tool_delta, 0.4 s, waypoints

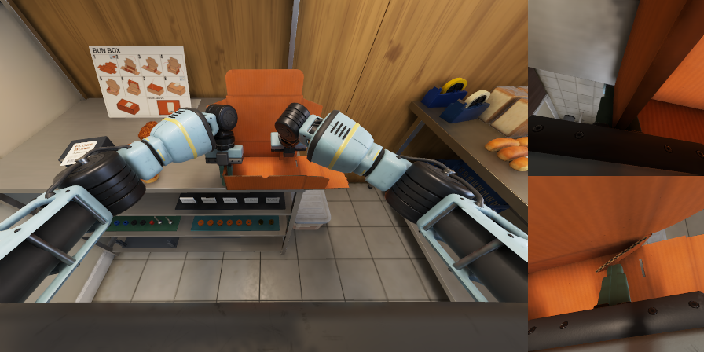R 82 443 480, 4 91 42, 100 -4 -1, 0. L -124 467 368, -1 91 -41, 100 1 0, 9. Base. Head 0 50. Camera 1315, 0 77 64, 100 0 0

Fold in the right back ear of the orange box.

R503498503501501500500 L501499510501492499497 B500500500 E501500
